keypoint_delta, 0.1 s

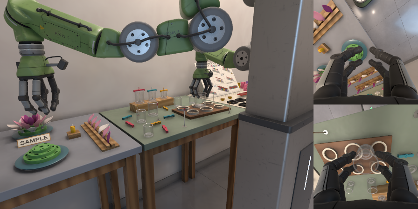R 240 233 1053, -1 100 0, -91 -1 -41, 43, tips 19 -29 146, 18 30 146, -18 31 146, -18 -30 146. L -336 142 537, 0 100 0, -5 0 -100, 16, tips 18 16 146, 18 -16 146, -18 -16 146, -18 16 146. Base. Camera 1149, -1 26 97, 100 4 0

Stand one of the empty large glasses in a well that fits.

R530505521489500490513501511t500511497i500484496m500484496r500517496 L500500500500500495500500504i500499500m500499500r500501500 B500500500
